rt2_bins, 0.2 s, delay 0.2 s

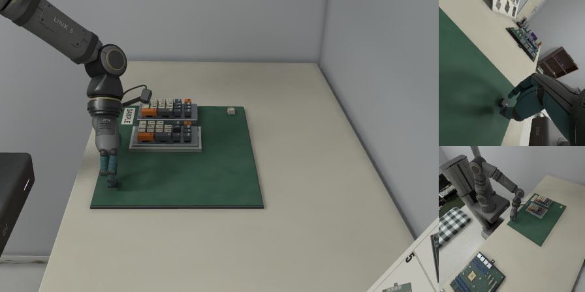R 373 18 30, 0 0 -100, 1 -100 0, 13, tips 13 22 104, 12 58 106, 5 37 62. Base. Camera 520 -911 607, 5 87 -48, 100 -4 3

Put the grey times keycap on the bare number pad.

0 129 128 127 128 128 128 214 128 128 128 128 128 128 128 128 128 128 128 128
